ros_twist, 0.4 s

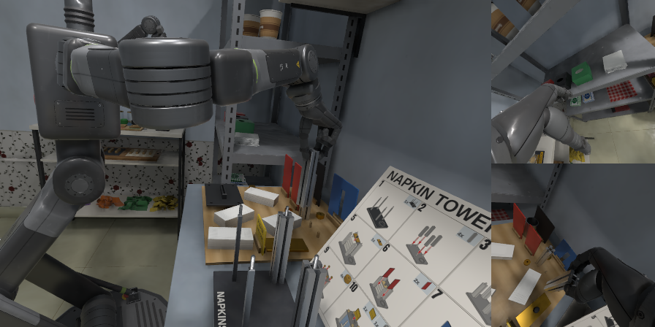R 483 -389 243, 1 0 -100, 100 9 1, 21, tips 15 29 124, 23 65 125, 6 65 125, -9 41 57, -21 40 52. L 339 425 400, 0 0 -100, -100 0 0, 96, tips 15 12 123, 21 -106 124, 4 -106 125, -13 -107 122, -28 -104 102. Base. Camera 39 -859 399, 46 83 -30, 88 -46 9

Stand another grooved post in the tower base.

right_twist: {linear: {x: -0.159, y: -0.061, z: 0.086}, angular: {x: 0.00, y: 0.01, z: 0.70}}
right_gripper: {position: 0.006}
right_thumb: {thumb_x: 0.000, thumb_y: 0.000, thumb_z: 0.000}
right_index: {index_x: 0.000, index_y: 0.000, index_z: 0.000}
right_middle: {middle_x: 0.000, middle_y: 0.000, middle_z: 0.000}
right_ring: {ring_x: -0.002, ring_y: 0.002, ring_z: -0.002}
right_little: {little_x: -0.001, little_y: 0.003, little_z: -0.003}
left_twist: {linear: {x: -0.001, y: -0.001, z: 0.000}, angular: {x: 0.00, y: 0.00, z: 0.00}}
left_gripper: {position: 0.096}
left_thumb: {thumb_x: 0.000, thumb_y: 0.000, thumb_z: 0.000}
left_index: {index_x: 0.000, index_y: 0.000, index_z: 0.000}
left_middle: {middle_x: 0.000, middle_y: 0.000, middle_z: 0.000}
left_ring: {ring_x: 0.000, ring_y: 0.000, ring_z: 0.000}
left_little: {little_x: 0.000, little_y: 0.000, little_z: 0.000}
cmd_vel: {linear: {x: 0.000, y: 0.000}, angular: {z: 0.000}}
